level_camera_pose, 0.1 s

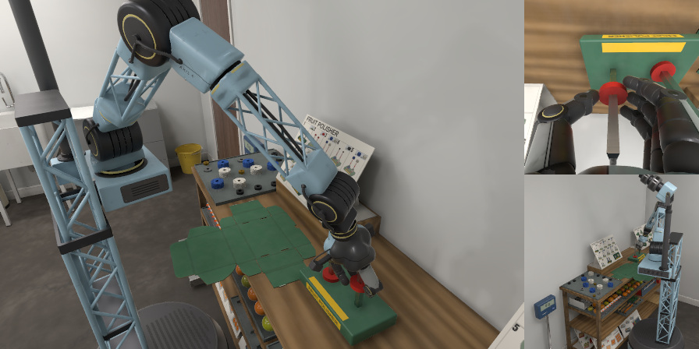R 213 607 600, 32 94 13, -36 0 93, 46, tips 0 -33 176, 30 27 177, 0 36 178, -30 27 177. Base. Camera 740, -2 45 89, 100 5 0
R553652400532594513464500593046t500500500i500500500m500500500r500500500 B500500500

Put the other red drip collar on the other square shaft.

R553657400538591515464499593031t500507499m500490498r500499500
